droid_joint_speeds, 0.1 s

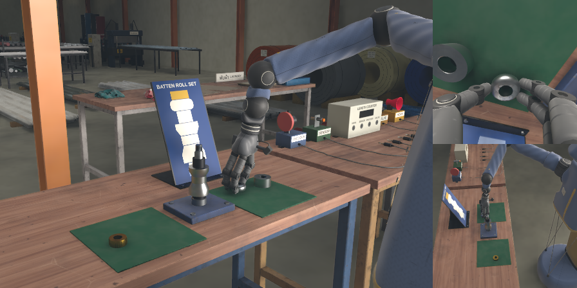R joints 109 51 -123 111 -60 -3 50, 759 -330 25, 19 6 -98, -12 99 4, 50, tips 0 -37 177, 15 37 178, -15 35 178. Torso joints 646. Base. Camera -11 777 508, 59 -76 -25, -79 -61 1

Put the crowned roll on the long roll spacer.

[-0.16, 0.05, 0.21, -0.02, -0.11, -0.05, -0.11, 0.78, 0.000, 0.072, -0.019, 0.000, -0.059, -0.008, 0.000, -0.060, -0.010, 0.014, 0.000, 0.000, 0.00]
